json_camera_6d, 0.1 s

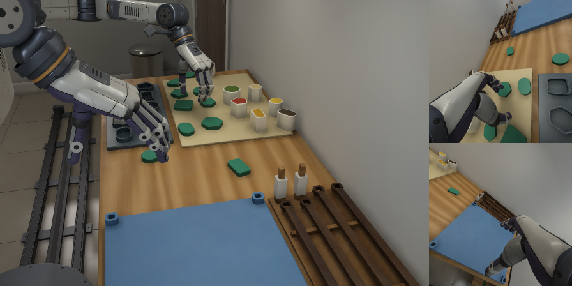R -134 11 588, 0 86 51, 98 -11 18, 96, tips 15 -12 123, 21 106 124, 4 106 125, -13 107 122, -28 104 102. L -61 -140 1202, -6 89 46, -74 -35 57, 58, tips 15 -10 124, 24 -84 126, 7 -83 125, -10 -40 66, -21 -39 59. Base. Camera 582, -1 -86 -51
{"right": {"position": [-0.134, 0.011, 0.588], "rotation": [-0.215, -0.497, 0.841, 0.977, -0.114, 0.182], "gripper": 0.096, "thumb": [0.015, -0.012, 0.123], "index": [0.021, 0.106, 0.124], "middle": [0.004, 0.106, 0.125], "ring": [-0.013, 0.107, 0.122], "little": [-0.028, 0.104, 0.102]}, "left": {"position": [-0.061, -0.140, 1.202], "rotation": [-0.667, 0.302, -0.681, -0.742, -0.347, 0.574], "gripper": 0.058, "thumb": [0.015, -0.010, 0.124], "index": [0.024, -0.084, 0.126], "middle": [0.007, -0.083, 0.125], "ring": [-0.010, -0.040, 0.066], "little": [-0.021, -0.039, 0.059]}, "base": [0.000, 0.000, 0.000]}

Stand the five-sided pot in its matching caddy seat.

{"right": {"position": [-0.134, 0.011, 0.588], "rotation": [-0.215, -0.499, 0.840, 0.977, -0.114, 0.182], "gripper": 0.096, "thumb": [0.015, -0.012, 0.123], "index": [0.021, 0.106, 0.124], "middle": [0.004, 0.106, 0.125], "ring": [-0.013, 0.107, 0.122], "little": [-0.028, 0.104, 0.102]}, "left": {"position": [-0.003, -0.143, 1.212], "rotation": [-0.642, 0.355, -0.679, -0.766, -0.331, 0.552], "gripper": 0.058, "thumb": [0.015, -0.010, 0.124], "index": [0.024, -0.084, 0.126], "middle": [0.007, -0.083, 0.125], "ring": [-0.010, -0.041, 0.066], "little": [-0.021, -0.039, 0.059]}, "base": [0.000, 0.000, 0.000]}
